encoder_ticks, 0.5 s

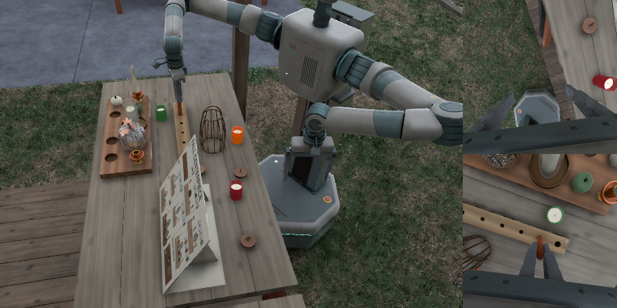R joints 109 70 -114 123 -88 79 -107, 496 -358 118, 0 0 -100, -36 -93 0, 15. L joints 122 60 -122 132 -82 78 -65, 467 342 149, 0 1 -100, 74 -67 -1, 128. Torso joints 685. Base. Camera 1231 776 1065, -49 -52 -70, -74 68 2
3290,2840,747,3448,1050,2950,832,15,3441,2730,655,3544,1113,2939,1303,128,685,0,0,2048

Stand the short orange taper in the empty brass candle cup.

3318,2842,766,3447,1081,2984,828,0,3441,2730,655,3545,1114,2940,1303,128,685,0,0,2048
